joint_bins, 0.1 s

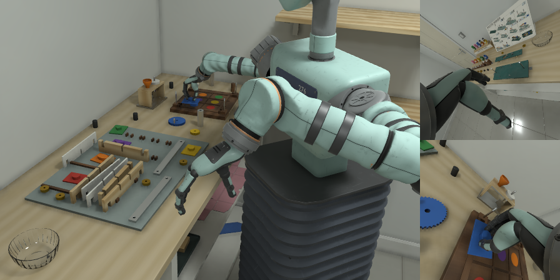R joints -43 43 52 88 72 -62 30, 75 -749 66, 1 1 -100, 52 -86 -1, 19, tips 13 23 104, 17 55 105, 3 54 105. L joints 70 88 -42 113 108 -93 73, 483 315 361, 0 -1 -100, -100 0 0, 81, tips 13 10 103, 18 -89 104, 3 -90 105. Torso joints 295. Base. Camera 753 897 828, -37 -80 -48, -91 42 2

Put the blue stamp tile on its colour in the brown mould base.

129 128 129 120 126 130 130 14 128 128 128 128 128 128 128 128 128 128 128 128 128 128 128 128 255 128 128 128 128 128 128 128 128 128 128 128 128 128
